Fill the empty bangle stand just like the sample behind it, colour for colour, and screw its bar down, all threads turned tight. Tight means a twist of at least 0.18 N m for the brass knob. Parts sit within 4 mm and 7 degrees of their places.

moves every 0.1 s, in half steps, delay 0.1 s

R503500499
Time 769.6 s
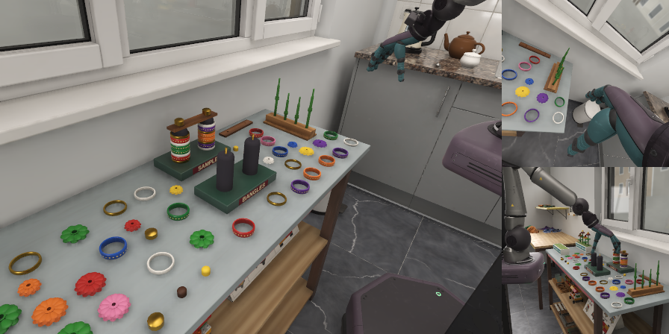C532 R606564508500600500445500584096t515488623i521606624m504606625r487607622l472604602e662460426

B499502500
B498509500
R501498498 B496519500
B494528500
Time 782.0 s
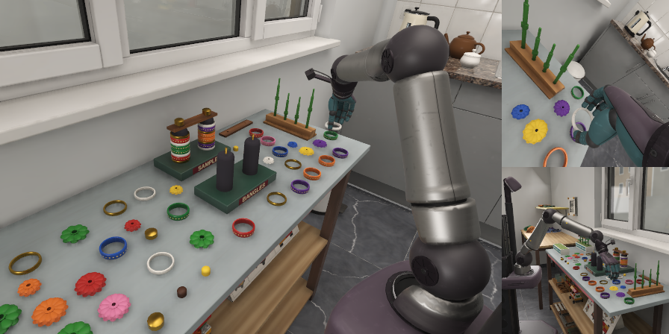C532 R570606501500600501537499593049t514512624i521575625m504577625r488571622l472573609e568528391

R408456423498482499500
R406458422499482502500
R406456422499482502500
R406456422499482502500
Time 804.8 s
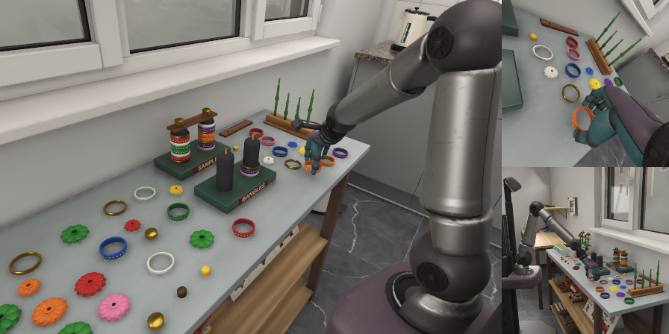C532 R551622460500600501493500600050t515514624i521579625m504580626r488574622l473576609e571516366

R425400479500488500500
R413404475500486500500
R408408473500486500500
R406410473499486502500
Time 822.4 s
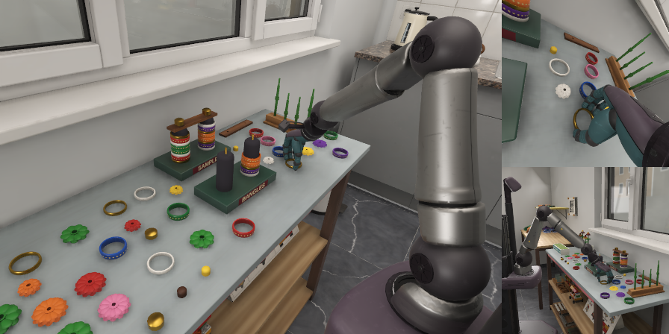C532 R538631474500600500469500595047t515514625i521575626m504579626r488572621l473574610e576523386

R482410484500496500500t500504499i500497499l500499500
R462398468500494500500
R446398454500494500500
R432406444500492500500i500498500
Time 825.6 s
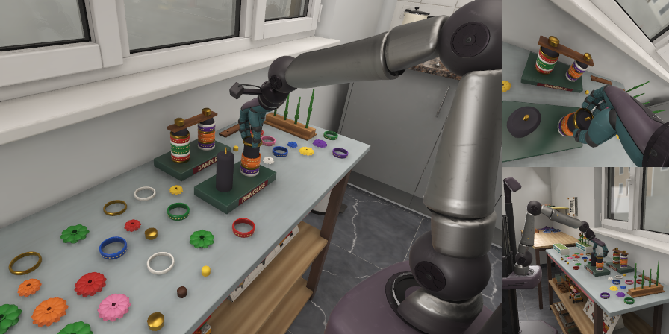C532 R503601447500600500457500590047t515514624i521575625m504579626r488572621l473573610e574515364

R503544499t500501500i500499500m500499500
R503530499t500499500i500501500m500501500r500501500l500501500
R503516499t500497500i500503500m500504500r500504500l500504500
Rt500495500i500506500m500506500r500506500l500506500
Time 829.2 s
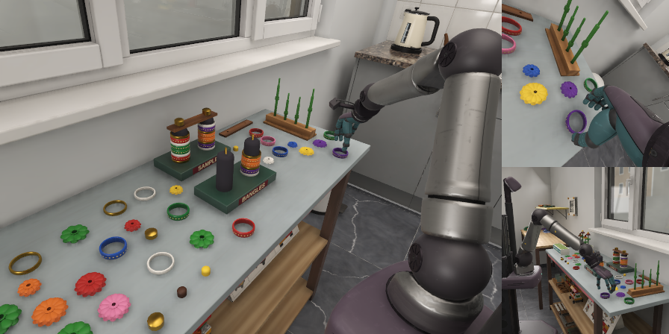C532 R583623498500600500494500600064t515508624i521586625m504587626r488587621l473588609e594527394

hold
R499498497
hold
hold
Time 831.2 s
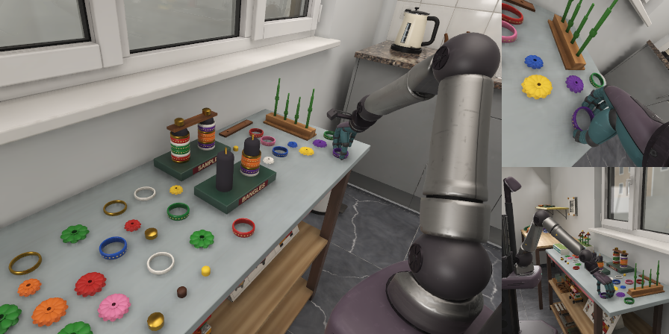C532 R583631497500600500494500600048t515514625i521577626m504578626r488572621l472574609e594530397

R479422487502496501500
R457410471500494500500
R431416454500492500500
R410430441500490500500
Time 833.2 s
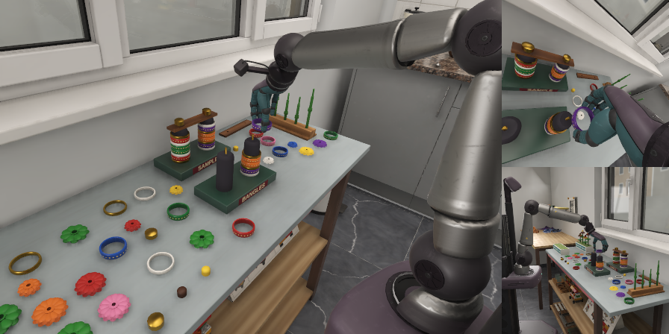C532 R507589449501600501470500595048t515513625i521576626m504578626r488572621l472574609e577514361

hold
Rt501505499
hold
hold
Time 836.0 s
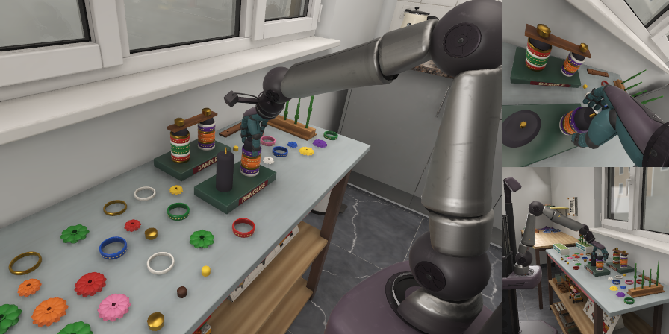C532 R504605448500600500469500595065t515507624i521587626m504587626r488586621l473588609e573516366

R554452520500496500500
R576464532500494500500
R571488545500494500500
R548514558500492500500
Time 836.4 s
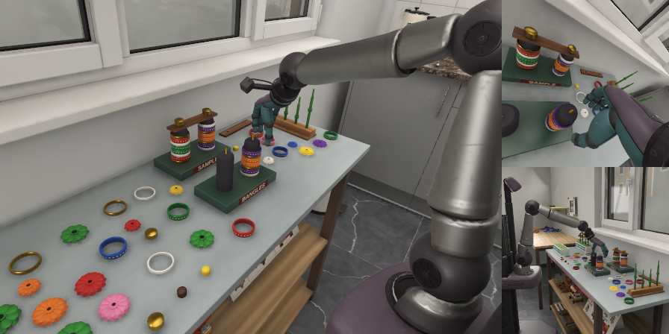C532 R513598451500600500466500594065t515507624i521587626m504587626r488587621l472589609e578515363

R512540571500492500500
R485560582500494500500
R466572588502494501500
R461576590502494501500
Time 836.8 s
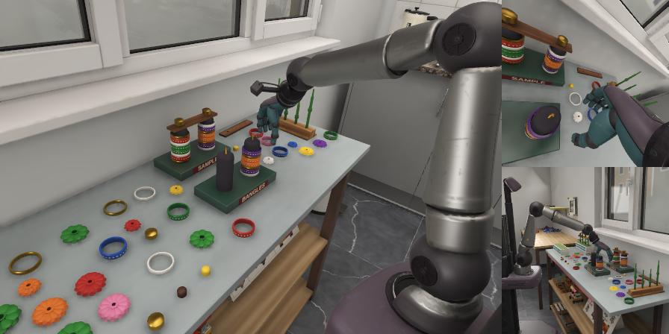C532 R515605464500600500462500593065t515507624i521587626m504587626r488587621l472589609e577517372

R458576589502492501500
R461572586
R467562573502494501500
R475546555
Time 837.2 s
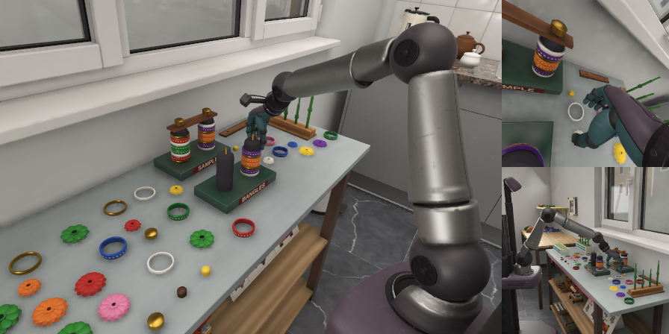C532 R508618480500600500459500591065t515507624i521587626m504587626r488587621l472589609e570526389

R485528533
hold
hold
hold
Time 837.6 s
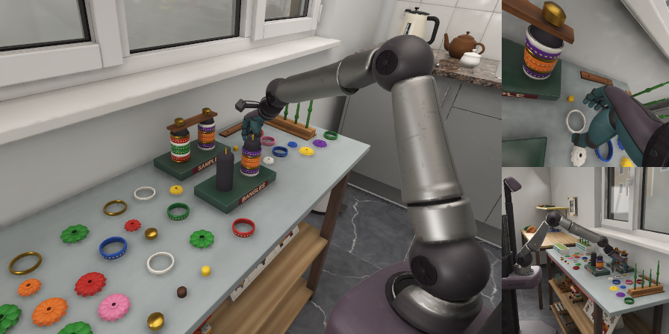C532 R505623485500600501457500590065t515507624i521587626m504587626r488587621l472589609e566533397

hold
hold
hold
hold
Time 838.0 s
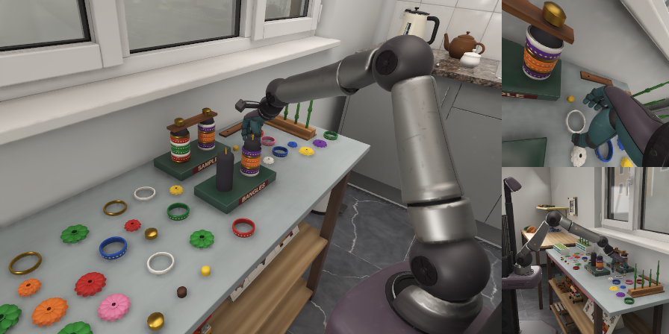C532 R505623485500600501457499590065t515507624i521587626m504587626r488587621l472589609e566533397

R501498498
hold
hold
R501506498
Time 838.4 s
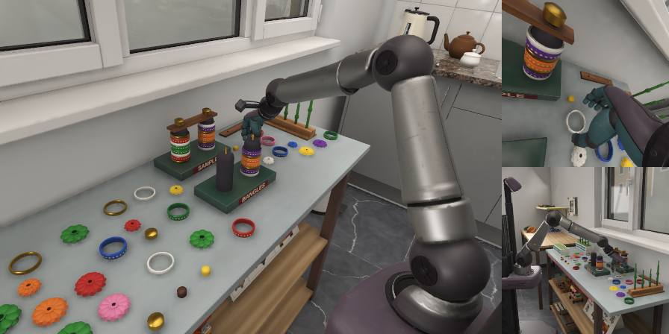C532 R505623485500600501457499590065t515507624i521587626m504587626r488587621l472589609e566533397

R501518498
R501536498
R501548498t500506500i500495500m500494500r500495500l500494500
R501546498t500502500i499500500m500499500l500495500
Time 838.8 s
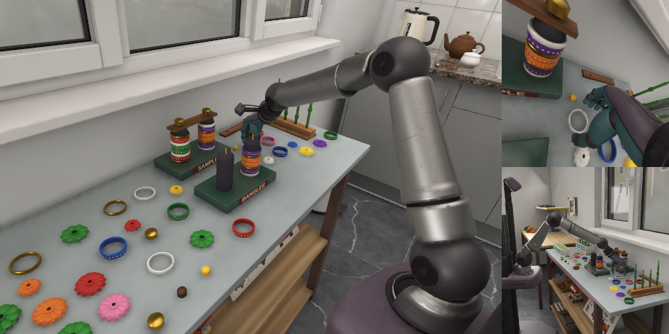C532 R505627485500600501457499590064t515507624i521587626m504587626r488586621l472588609e566533397

R501534498t500505500i500499500m500499500r500495500l500496500
R503518499t500504500i500496500m500495500r500495500l500495500
R503510499i500491500m500495500r500495500
R499510504t500505500i500496500
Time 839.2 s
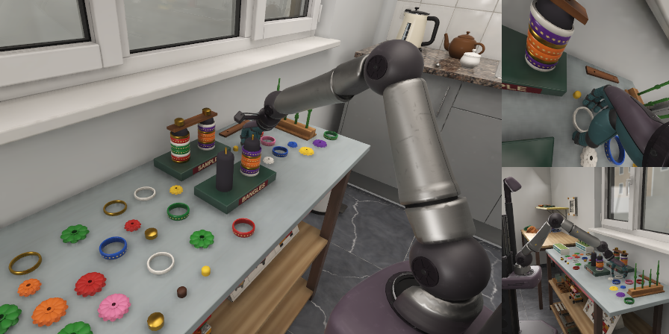C532 R505631485500600501457499590057t515510624i521583626m504583626r488580622l472581609e564535399

R497510508i500495500m500495500
R497506508
R501502504
Rt500504500i500499500r500495500l500495500
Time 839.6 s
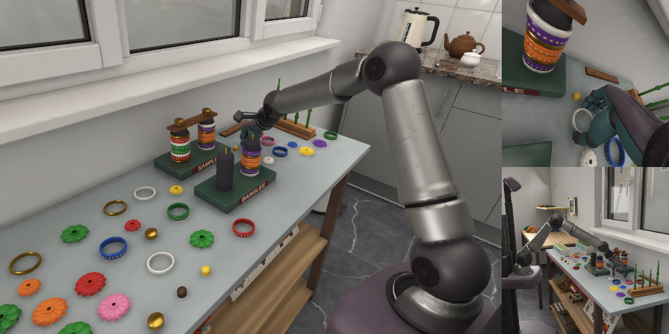C532 R504631486500600501457499590051t515510624i521576626m504577625r488577622l472579609e563536400

R503500499t500504500
Rt500505500i500499500m500498500r500494500l500495500
Ri500498500
Rt500505500
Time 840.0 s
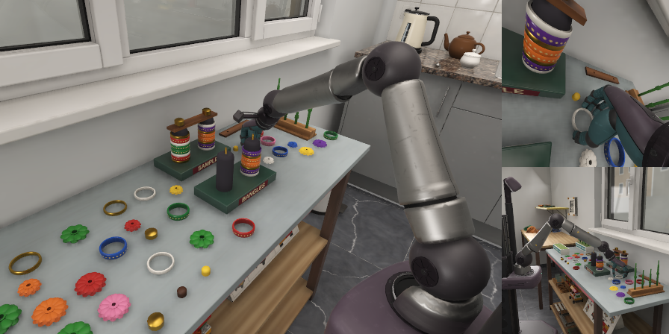C532 R504631487500600501457499590050t515511624i521575626m504577626r488571622l472573609e563536400

hold
Rm500497499l500499500
hold
R503494499
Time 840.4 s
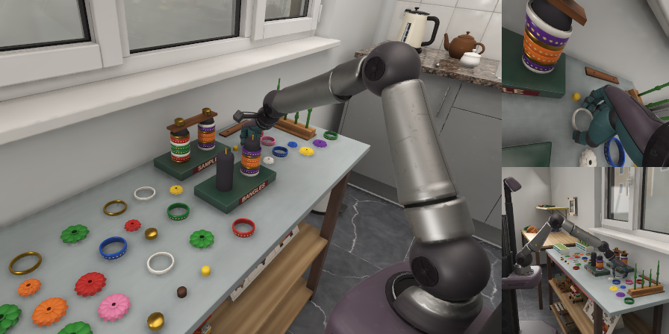C532 R504631487500600501457499590049t515511625i521575626m504577625r488570622l472572609e563536400

R503484499500498500500
R501460496
R501428490500496500500
R501406477
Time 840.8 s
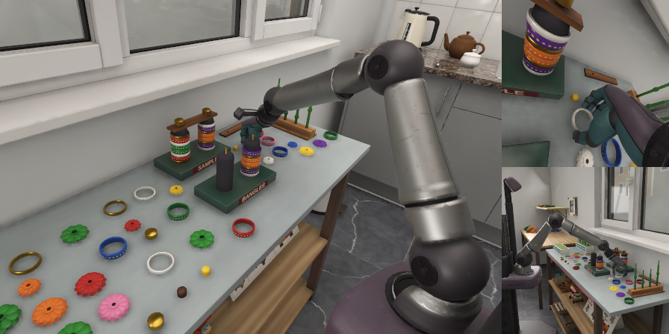C532 R504628486500600501457499590049t515512625i521575626m504577625r488570622l472572609e564535399

R501396460500494500500
R502396444500494500500e538454449
R502398431498492499500e539452441
R503400427498494499500e536454436
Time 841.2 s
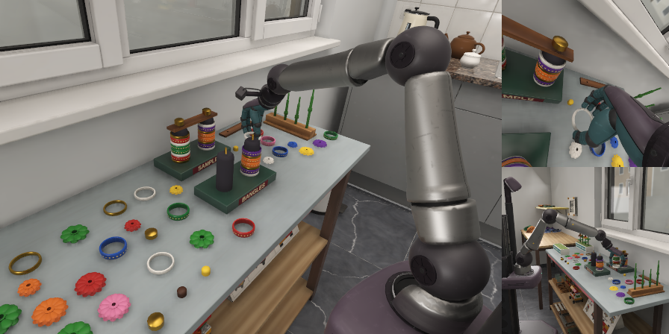C532 R504610479500600501454499589049t515512625i521575626m504577625r488570622l472572609e569528392

R500402424497492501500
R501410420500492500500
R502420412500492500500
R502444406500492500500
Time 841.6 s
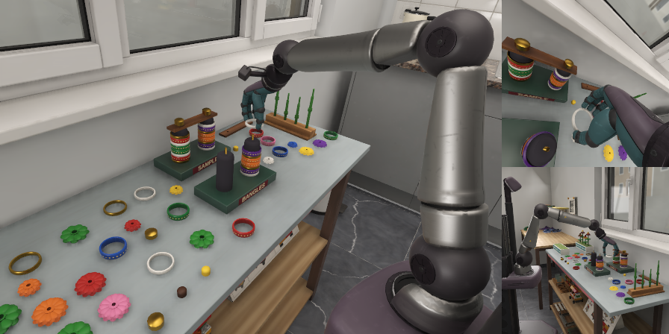C532 R504594466500600501450499586049t515512625i521575626m504577625r488570622l472572609e576520380

R501476403498492499500
R501502414498494499500
R501512435498496499500
R501512460
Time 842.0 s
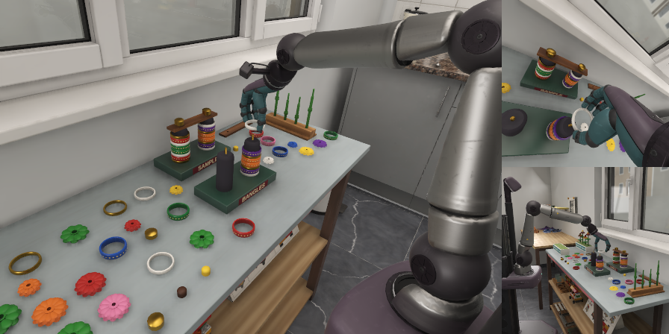C532 R504590450500600500446500584049t515512625i521575626m504577625r488570622l472572609e580515367

R502506482
R503502492
hold
hold
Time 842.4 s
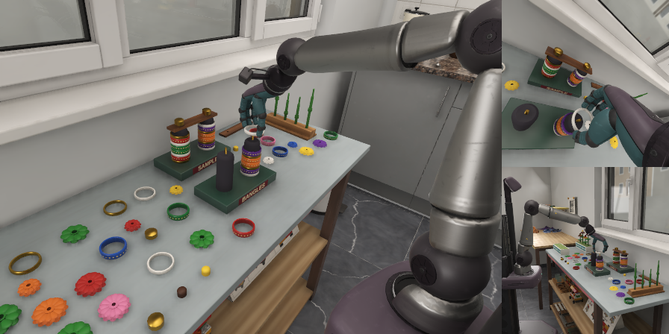C532 R504591447500600500446500584049t515512625i521575626m504577625r488570622l472572609e580515364

hold
R502506501
R501514503
R499528502
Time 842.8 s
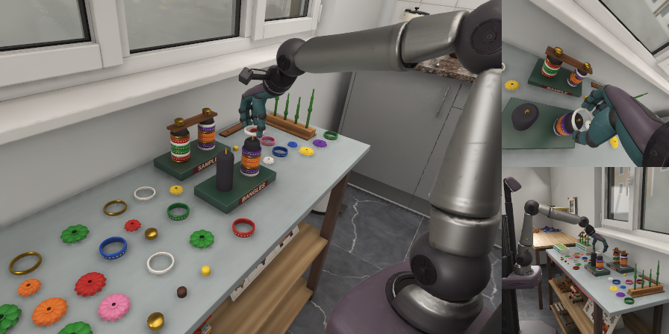C532 R504592447500600500446500584049t515512625i521575626m504577625r488570622l472572609e580515365

R499538502
R499546502
R502546501t499504500m500498500
R503538499t500501500i500499500m500499500
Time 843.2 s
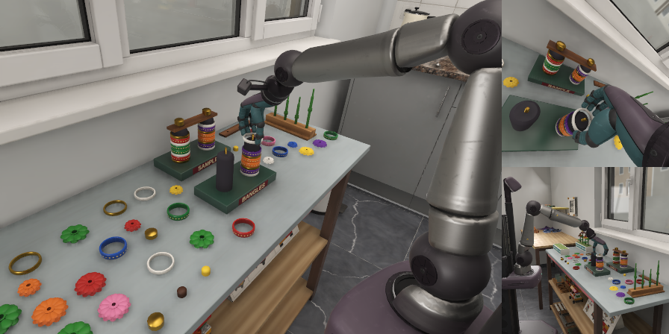C532 R503599448500600500446500584049t515512625i521575626m504577625r488570622l472572609e579515367

R503526499t500499500i500501500m500501500r500501500l500501500
Rt500497500i500504500m500503500r500504500l500504500
Rt500495500i500506500m500505500r500506500l500506500
Rt500493500i500511500m500508500r500515500l501513500
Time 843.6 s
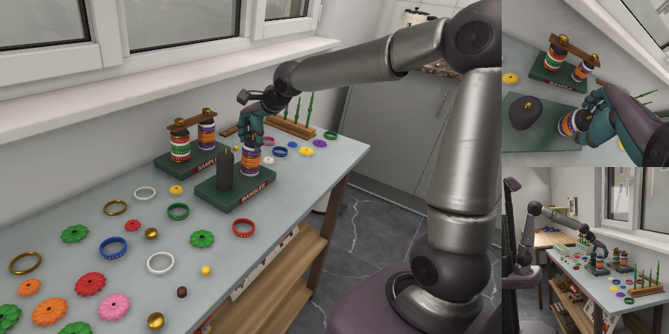C532 R503603448500600500446500584053t515510625i521577626m504579626r488572622l472574609e578516368

Rt500498500r500513500
Ri500505500
hold
R502492501500498500500l500502500
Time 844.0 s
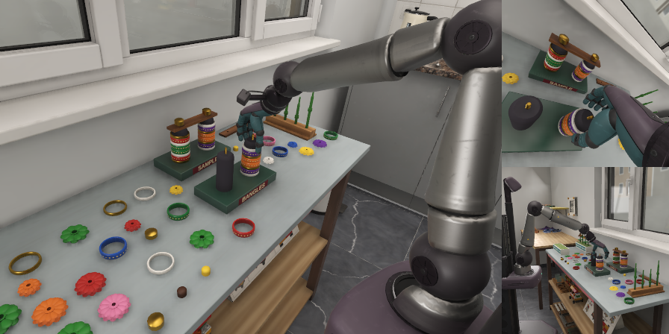C532 R503603447500600500446500584065t515506625i521586626m504586626r488586622l473586609e578516368

R502478501t500501500
R496456494500496500500l500502500
R483436482500494500500
R461434464500490500500
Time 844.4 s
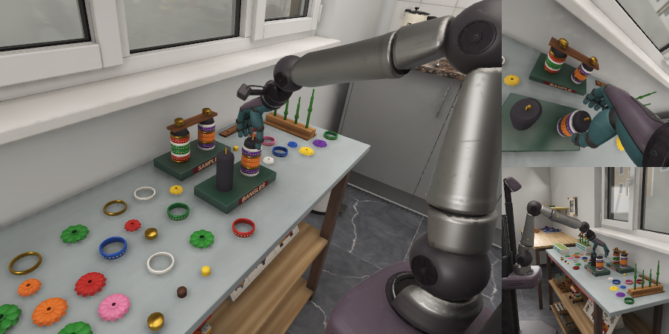C532 R503599447501600500444500583064t515507625i521586626m504586625r488586622l473589609e578516368

R435448442500486500500
R415468425500484500500
R404482415500484500500
R401486412499484502500
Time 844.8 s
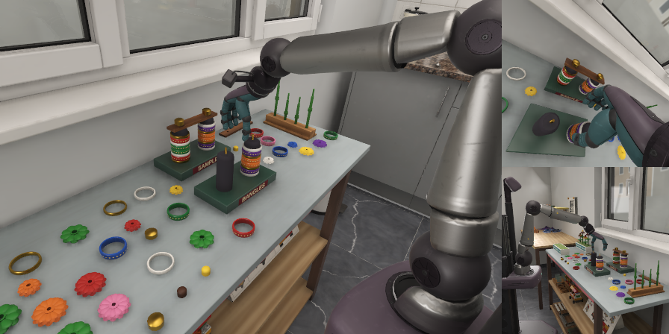C532 R491591438501600500438500578064t515507625i521586626m504586625r488586622l473589609e578515365

R399490411499484502500
R399492411501484503500
R399496411502482501500
R401502412500482500500
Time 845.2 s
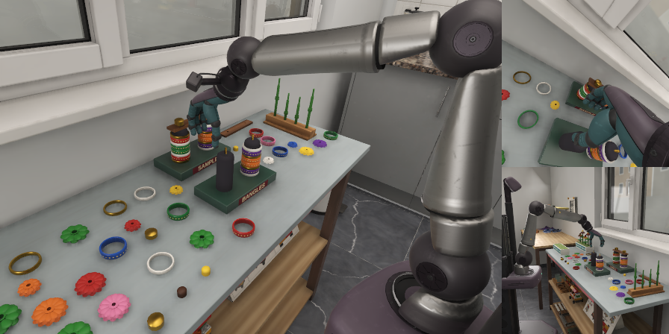C532 R473589423500600500431500572064t515507625i521586626m504586625r488586622l473589609e572516366

R401508412500482500500e447520520
R403516413499484502500
R403522413499484502500
R404528415499484502500
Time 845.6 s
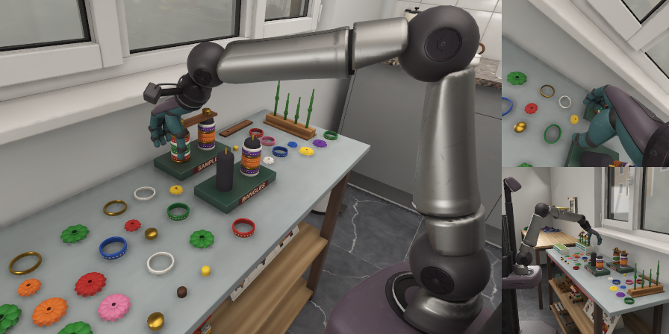C532 R455591408500600500424500565064t515507625i521586626m504586625r488586622l473589609e563519369

R404536415500482500500
R405542418500482500500
R407548418500482500500
R409550419499484502500
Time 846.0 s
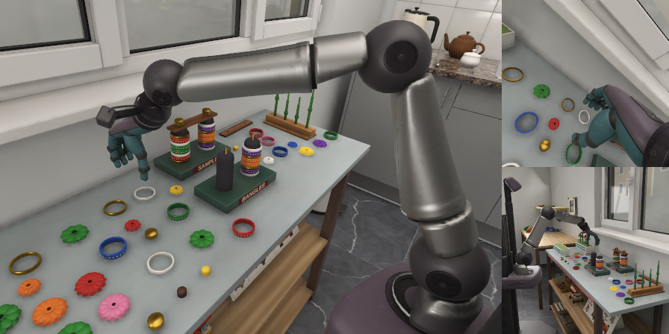C532 R438598393501600500417501556064t515507625i521586626m504586625r488586622l473589609e550525370

R409554419499484502500
R409554419501484503500
R409556419501484503500
R411556420499484502500e417574485
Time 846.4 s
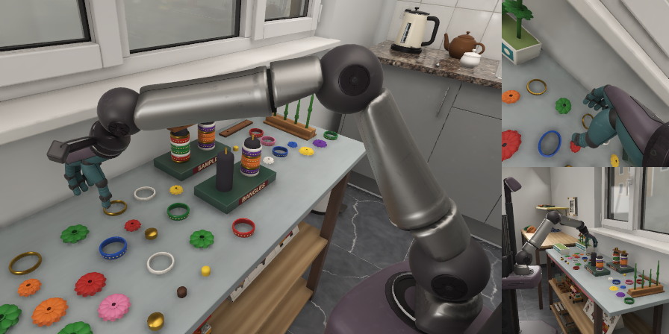C532 R421607380501600500412500548064t515507625i521586626m504586625r488586622l473589609e535534369

R410556422499484502500
R411554424499484502500
R415552425499484502500
R429544436499486502500
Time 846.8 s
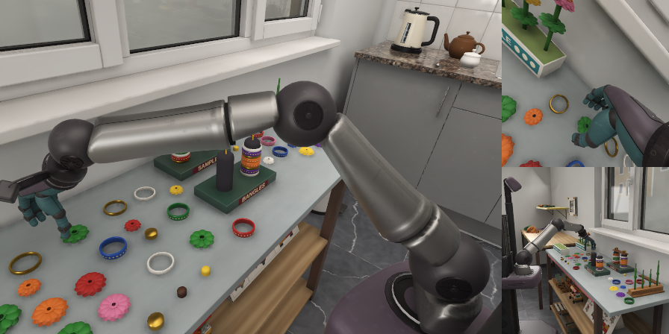C532 R405617366500600500408500539064t515507625i521586626m504586625r488586622l473589609e521547365

R447534451500490500500
R468520470
R486508485
R497500495501498503500
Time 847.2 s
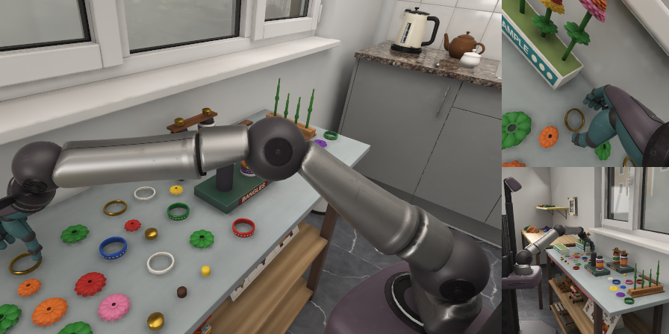C532 R396623358501600500406501534064t515507625i521586626m504586625r488586622l473589609e511560360

hold
hold
R502498501
R503500499
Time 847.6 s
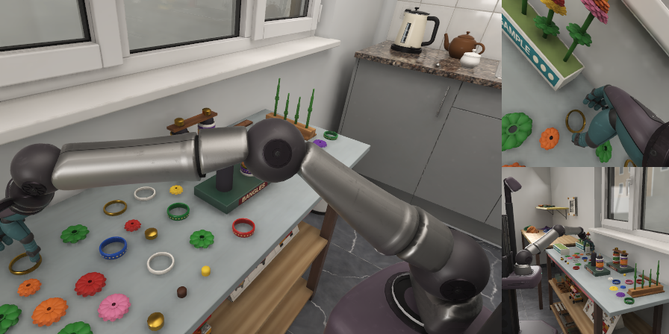C532 R396623358500600501406500533064t515507625i521586626m504586625r488586622l473589609e511560360

R503506499
R503516499
R503532499
R503544499t500505500i500496500m500495500r500495500l500496500
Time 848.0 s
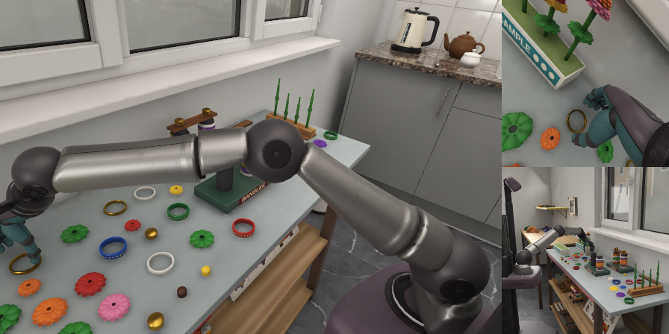C532 R395625358500600501406499533064t515507625i521586626m504586625r488586622l473589609e511561360

R503544499t500510500i500490500l500490500
R503532499m500495500r500495500
R503516499t500504500i500496500m500495500r500495500l500497499
R503510499t500499500m500499500r500493500l500497500
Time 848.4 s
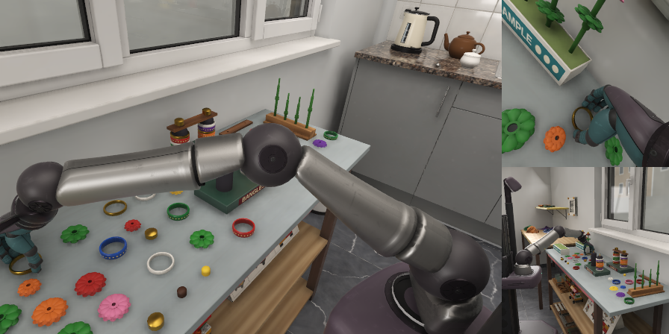C532 R395631358499600501406499533051t515513625i521579626m504581626r488581622l473579609e510562360

R497510501t501502499i500498499
R493510502
R493506502t501505500i500498500m500500499r500498500l500498500
R497502501m500501500
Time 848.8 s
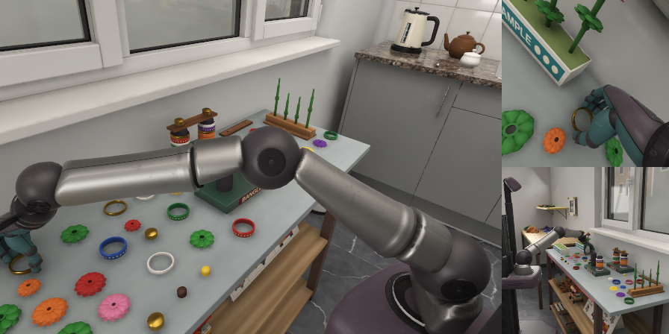C532 R394631358499600500406499533052t515511624i521577625m504579625r488575622l473577609e509564359

R500500500
hold
hold
R502486501
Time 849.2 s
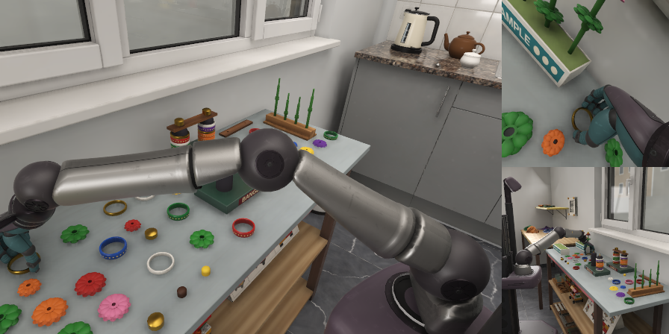C532 R394631358500600500406499533051t515512625i521577626m504580625r488574622l473576609e509565359

R504470501500502500500
R514438509t500505499i500497499m500498500r500499500l500499500
R530416516500504500500
R555416537500506500500
